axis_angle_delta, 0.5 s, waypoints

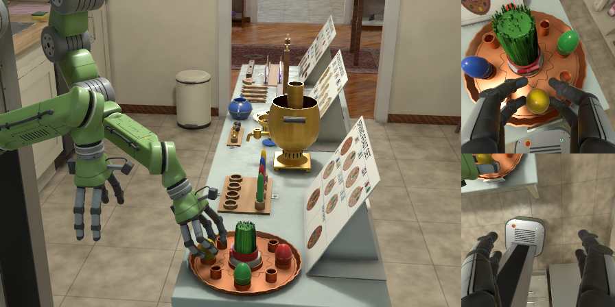R 312 -158 202, 4 6 -100, 14 -99 -5, 126, tips 18 -74 147, 18 74 147, -18 74 147, -18 -74 147. L 502 29 50, 53 -5 -85, -10 -100 0, 32, tips 18 24 147, 18 -24 147, -18 -26 147, -18 26 147. Base. Camera 950 -1197 869, -29 87 -40, 95 31 0

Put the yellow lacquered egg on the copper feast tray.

right position: 0.0 0.0 0.0; index: 0.0 0.0 0.0; middle: 0.0 0.0 0.0
left position: 0.0 0.0 -0.5; gripper: 3.2; thumb: 0.0 0.0 0.0; index: 0.0 0.0 0.0; middle: 0.0 2.1 -0.7; ring: 0.0 -2.2 -0.7
base: 0.0 0.0 0.0
